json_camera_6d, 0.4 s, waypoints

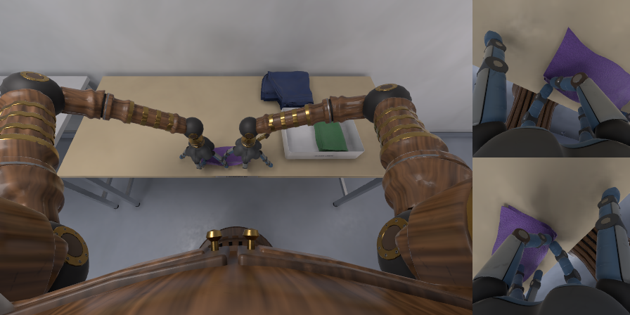R 53 19 975, 0 47 88, -19 87 -46, 0, tips 0 -12 174, 124 0 174, 0 7 173, -116 0 177. L -163 20 971, 1 47 88, 22 -86 45, 0, tips 0 10 175, 123 0 175, 0 -8 173, -115 0 177. Base. Camera 1702, 0 -46 -89
{"right": {"position": [0.053, 0.019, 0.975], "rotation": [0.983, 0.162, -0.091, -0.186, 0.867, -0.462], "gripper": 0.000, "thumb": [0.000, -0.012, 0.174], "index": [0.124, 0.000, 0.174], "middle": [0.000, 0.007, 0.173], "ring": [-0.116, 0.000, 0.177]}, "left": {"position": [-0.163, 0.020, 0.971], "rotation": [-0.976, -0.188, 0.107, 0.216, -0.864, 0.454], "gripper": 0.000, "thumb": [0.000, 0.010, 0.175], "index": [0.123, 0.000, 0.175], "middle": [0.000, -0.008, 0.173], "ring": [-0.115, 0.000, 0.177]}, "base": [0.000, 0.000, 0.000]}

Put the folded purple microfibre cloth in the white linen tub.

{"right": {"position": [0.050, -0.114, 0.893], "rotation": [0.976, 0.193, -0.106, -0.220, 0.864, -0.452], "gripper": 0.000, "thumb": [0.000, -0.008, 0.171], "index": [0.129, 0.000, 0.170], "middle": [0.000, -0.001, 0.167], "ring": [-0.116, 0.000, 0.177]}, "left": {"position": [-0.165, -0.109, 0.889], "rotation": [-0.977, -0.187, 0.106, 0.214, -0.865, 0.454], "gripper": 0.000, "thumb": [0.000, 0.005, 0.171], "index": [0.129, 0.000, 0.170], "middle": [0.000, 0.001, 0.168], "ring": [-0.116, 0.000, 0.177]}, "base": [0.000, 0.000, 0.000]}
